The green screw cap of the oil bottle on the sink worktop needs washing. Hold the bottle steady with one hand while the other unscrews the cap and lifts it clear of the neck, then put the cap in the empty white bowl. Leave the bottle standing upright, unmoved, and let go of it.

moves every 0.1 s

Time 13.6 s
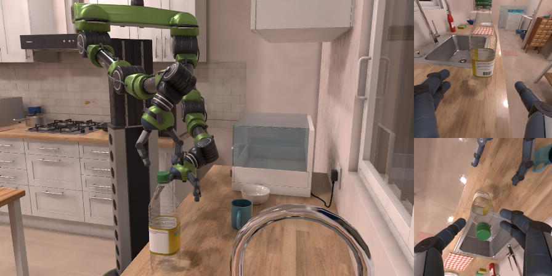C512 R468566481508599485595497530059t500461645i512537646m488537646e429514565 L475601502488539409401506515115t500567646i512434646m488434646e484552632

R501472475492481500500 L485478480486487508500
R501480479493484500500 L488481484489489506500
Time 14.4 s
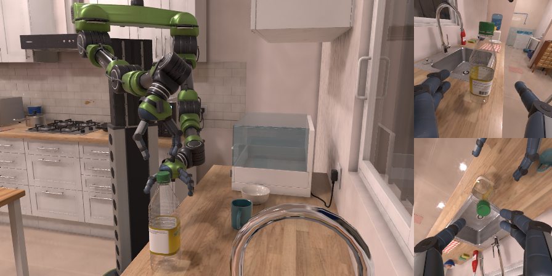C512 R468559472512597479587500549059t500461645i512537646m488537646e427513564 L471594496498526403400500502115t500567646i512434646m488434646e479552632

R499499502
hold
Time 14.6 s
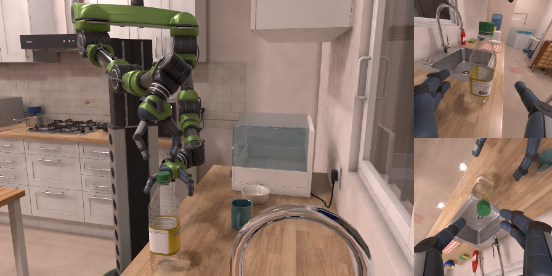C512 R468559472512597479587500549059t500461645i512537646m488537646e428513564 L471594496498526403400500502115t500567646i512434646m488434646e479552632

hold
hold
hold
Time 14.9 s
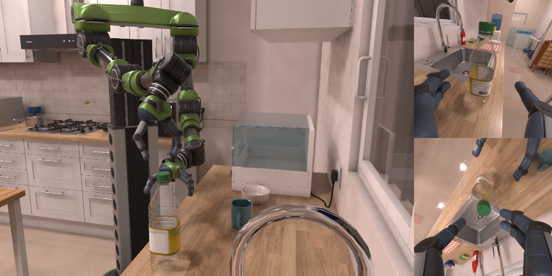C512 R468559472512597479587500549059t500461645i512537646m488537646e428513564 L471594496498526403400500502115t500567646i512434646m488434646e479552632

R499498504 L500498503
R499498505 L500497504
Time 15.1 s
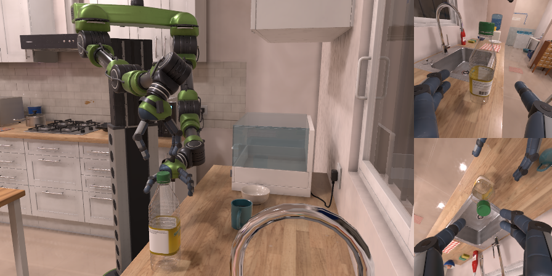C512 R468559472512597479587500549059t500461645i512537646m488537646e428513564 L471594496498526403400500502115t500567646i512434646m488434646e479552632

R499498505
hold
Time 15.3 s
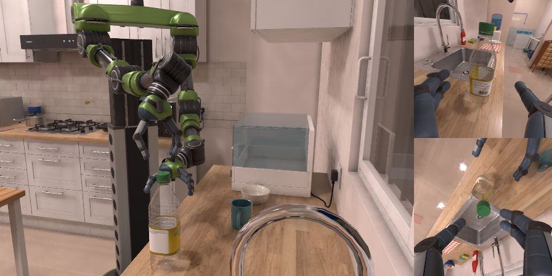C512 R468559473512597479587500549059t500461645i512537646m488537646e427514564 L471594496498526403400500502115t500567646i512434646m488434646e479553632

hold
hold
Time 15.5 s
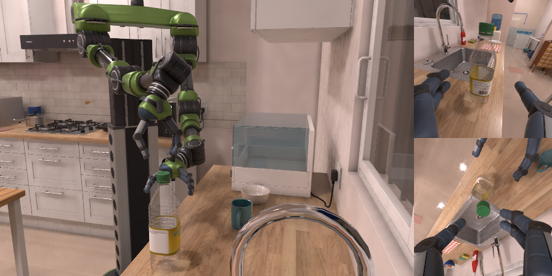C512 R468558473512597479587500549059t500461645i512537646m488537646e427514564 L471594497498526403400500502115t500567646i512434646m488434646e479553632

hold
R499498502 L500498502
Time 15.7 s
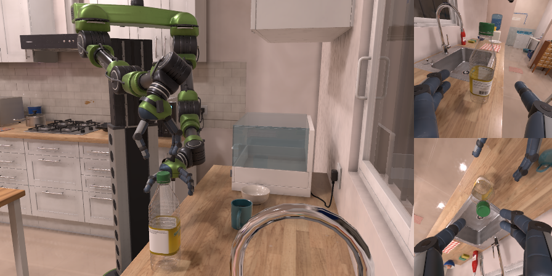C512 R468559473512597479587500549059t500461645i512537646m488537646e427514564 L471594496498526403400500502115t500567646i512434646m488434646e479553632

Re501497498 Le500502499
Le500506500
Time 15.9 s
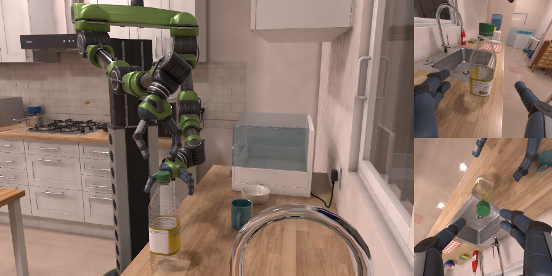C512 R468558473512597479587500549059t500461645i512537646m488537646e427514564 L471594496498526403400500502115t500567646i512434646m488434646e479553633

R499498503e502502498 Le500510501
Re502503497 Le500513501
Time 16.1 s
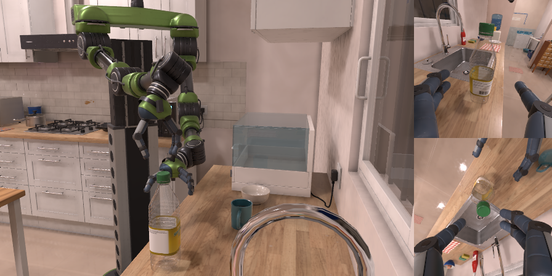C512 R468558473512597479587500549059t500461645i512537646m488537646e427516564 L471594497498526403400500502115t500567646i512434646m488434646e479555633

Re502504497 L500498502e500515502
Re502506497 Le500518502
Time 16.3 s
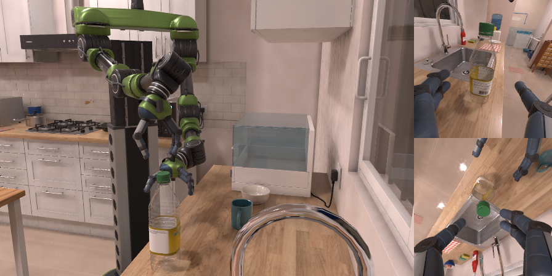C512 R468558473512597479587500549059t500461645i512537646m488537646e428517564 L471594497498526404400500502115t500567646i512434646m488434646e479558634

Re502507497 Le500520502
Re503508496 Le500522502
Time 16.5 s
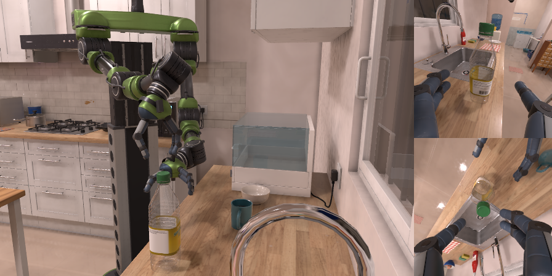C512 R468558473512597479587500549059t500461645i512537646m488537646e428519564 L471594497498526404400500502115t500567646i512434646m488434646e479561635

Re503509496 Le500524501
Re503509496 Le500526501
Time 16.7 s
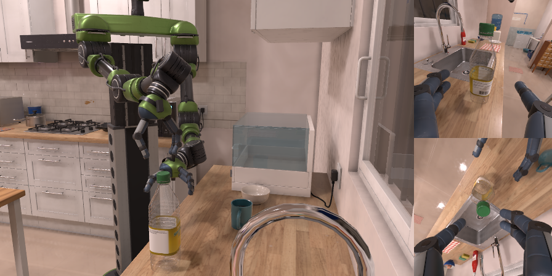C512 R468558473512597479587500549059t500461645i512537646m488537646e428522563 L471594497498526403400501502115t500567646i512434646m488434646e479566636

Re503510496 Le500527501
Re503509495 Le501526499
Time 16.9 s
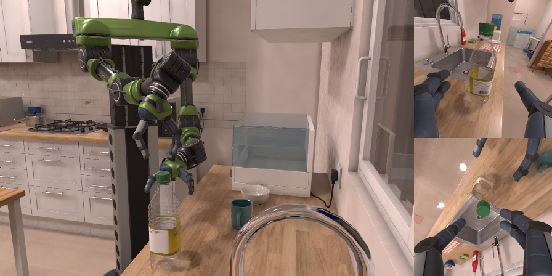C512 R468558473512597479587500549059t500461645i512537646m488537646e428524563 L471594497498526404400500502115t500567646i512434646m488434646e479571636

Re503508496 Le500525499
Re503508496 Le500524498
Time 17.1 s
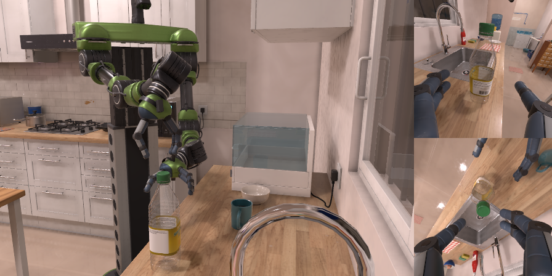C512 R468558473512597479587500549059t500461645i512537646m488537646e429527562 L471594497498526404400500502115t500567646i512434646m488434646e479575637

Re503507496 L499498501e500524498
Re503507496 Le501524497
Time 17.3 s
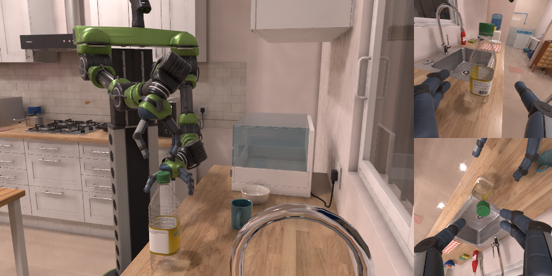C512 R468558473512597479587500549059t500461645i512537646m488537646e429529562 L471594497498526404400500502115t500567646i512434646m488434646e479580637

Re503506496 Le501524497
Re503506496 Le501524496
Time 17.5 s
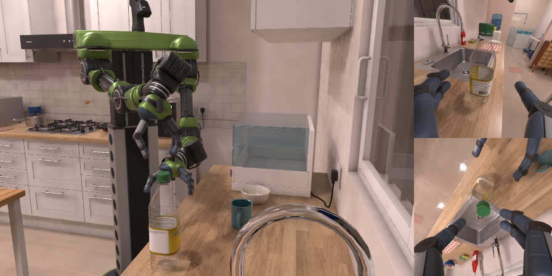C512 R468558473512597479587500549059t500461645i512537646m488537646e430531561 L471594497498526403400500502115t500567646i512434646m488434646e479584636

Re503505496 Le502523495
Re503505496 Le501523495
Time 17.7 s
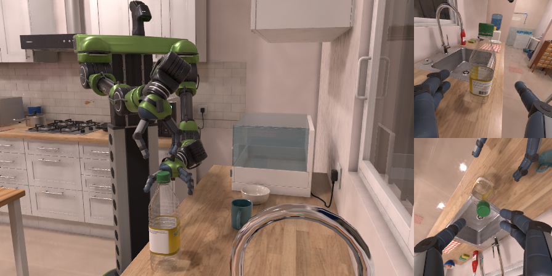C512 R468558473512597479587500549059t500461645i512537646m488537646e430533561 L471594497498526403400500502115t500567646i512434646m488434646e479588636

Re502504496 Le501523495
Re502504497 Le501523495
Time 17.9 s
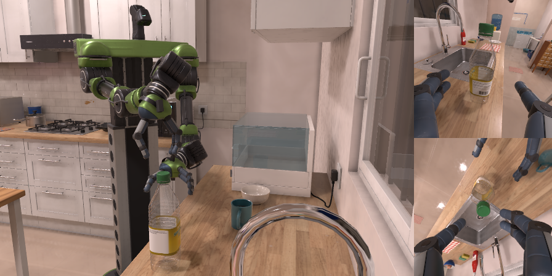C512 R468558473512597479587500549059t500461645i512537646m488537646e430534560 L471594497498526403400500502115t500567646i512434646m488434646e479593635

Re502503497 L500499502e501522494
Re502501497 Le501519494
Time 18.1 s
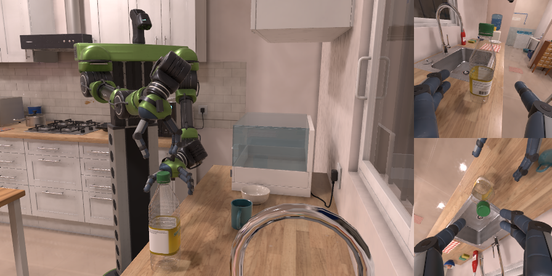C512 R468558473512597479587500549059t500461645i512537646m488537646e431536560 L471594497498526403400500502115t500567646i512434646m488434646e479597635

Re501500498 Le501515495
R500500502e501499498 L500499501e501511495
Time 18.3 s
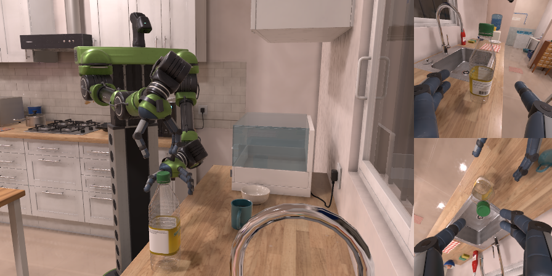C512 R468558473512597479587500549059t500461645i512537646m488537646e431537559 L471594497498526403400500502115t500567646i512434646m488434646e479600634

Re501498499 Le501509496
hold
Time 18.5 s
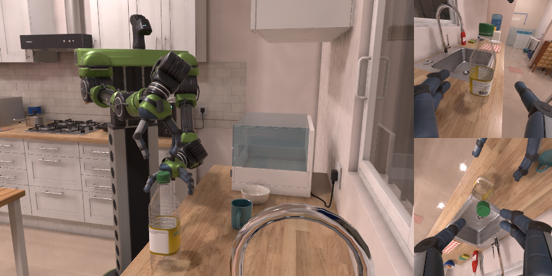C512 R468558473512597479587500549059t500461645i512537646m488537646e431537559 L471594497498526403400500502115t500567646i512434646m488434646e479602634

Re500497499 Le501505497
hold
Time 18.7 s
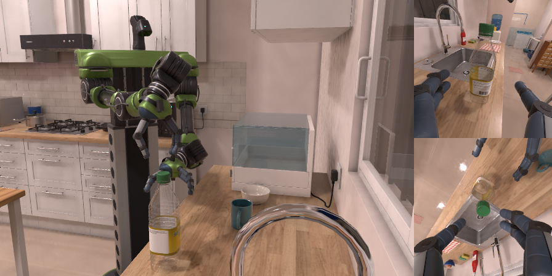C512 R468558473512597479587500549059t500461645i512537646m488537646e431537559 L471594497498526403400500502115t500567646i512434646m488434646e479603633

hold
hold
hold
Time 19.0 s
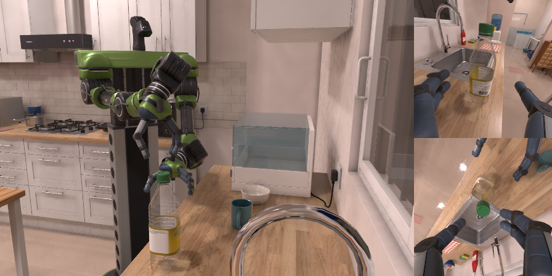C512 R468558473512597479587500549059t500461645i512537646m488537646e431537559 L471594497498526403400500502115t500567646i512434646m488434646e479603633

R500504501 L500502493
R500510499 L500505483t500496500i500505500m500505500
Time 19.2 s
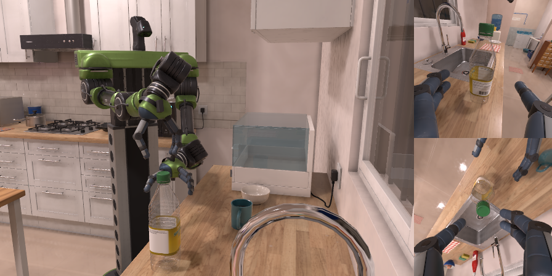C512 R468559473512597479587500549059t500461645i512537646m488537646e431537559 L471594496498526403400500502115t500567646i512434646m488434646e479603633

R501517497 L500508471t500489500i500511500m500511500
R502521496 L500510463500499501500t500493501i500506501m500506501
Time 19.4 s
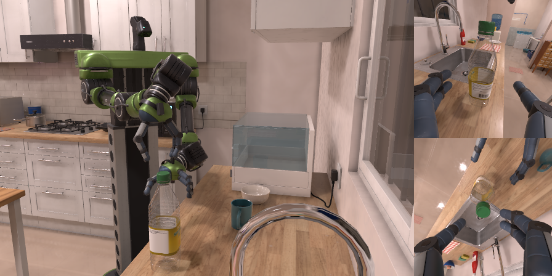C512 R469561472512597479587500549059t500461645i512537646m488537646e431538559 L471595492498526403400500502105t500562646i512440647m488440647e480600629

R502524496 L500511458t500499500i500502500m500502500
R503523496t500504500i500496500m500496500 L500510458t500498500i500502500m500502500
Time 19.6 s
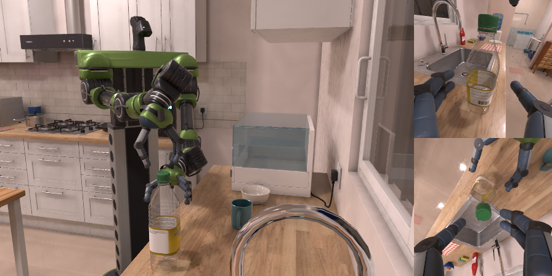C512 R469565471512597479587500549059t500461645i512537646m488537646e431538559 L471597484499526403400500501100t500559646i512442647m488442647e480594624

R502521497i500497500m500497500 L500509463t500486501i500511501m500511501
R502516499t500512498i500491499m500491499 L500507470t500499500i500502500m500502500
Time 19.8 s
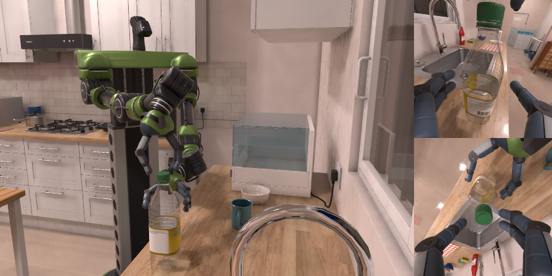C512 R470569470512597479587500549054t500464645i512535646m488535646e431538559 L471599477499526403400499501092t500555646i512445647m488445647e480587617

R500512501t500503500i500498500m500498500 L500505479t500496500i500504500m500504500
R500508501t500510498i500492499m500492499 L500502487t500504498i500497499m500497499
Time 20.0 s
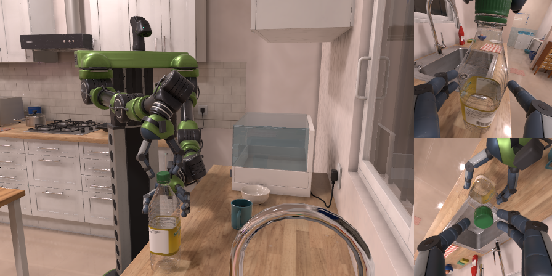C512 R470572469512597479587500549045t500469645i512531646m488531646e431539559 L471601472499526403400500501089t500554647i512447647m488447647e480580612

Rt500497501i500502501m500502501 L500501494t500502499
Rt500496501
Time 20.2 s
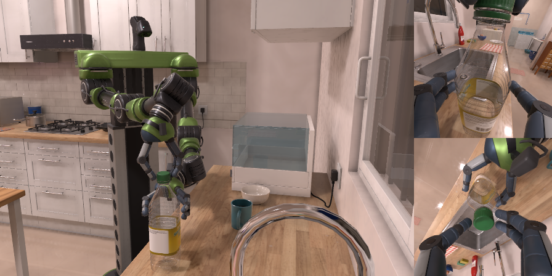C512 R470573469512597479587500549040t500472644i512529646m488529646e431539559 L471601470499526403400499501091t500554646i512446647m488446647e480576610

R499500503 Li500499500m500499500
L500498503t500496500i500505500m500505500
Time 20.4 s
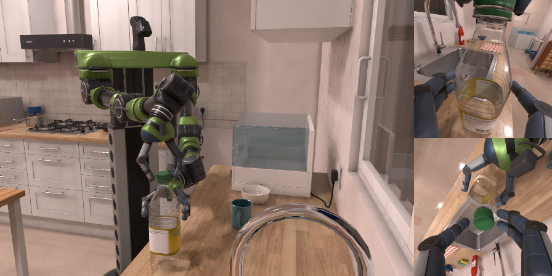C512 R470573469512597479587500549048t500467645i512532647m488532647e431539559 L471601470499526403400500501093t500555646i512446646m488446646e480576610

Lt500495500
Lt500495500i500505500m500505500
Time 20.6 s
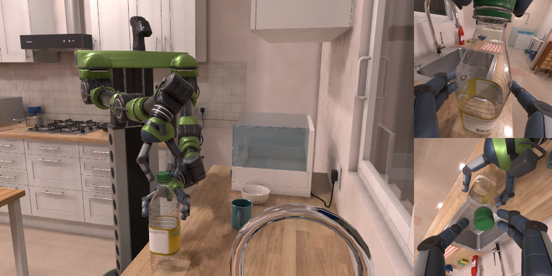C512 R470573469512597479587500549049t500466646i512533647m488533647e431539559 L471601470499526403400500501086t500552646i512449646m488449646e480576610

Lt500495500i500505500m500505500
Lt500495500i500505500m500505500
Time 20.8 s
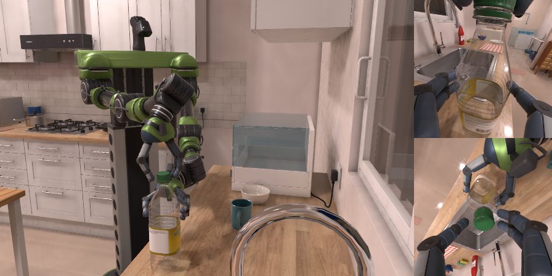C512 R470573469512597479587500549049t500466646i512533647m488533647e431539559 L471601470499526403400500501081t500550646i512451646m488451646e480576610

Lt500495500i500505500m500505500
Lt500501500i500505500m500501500
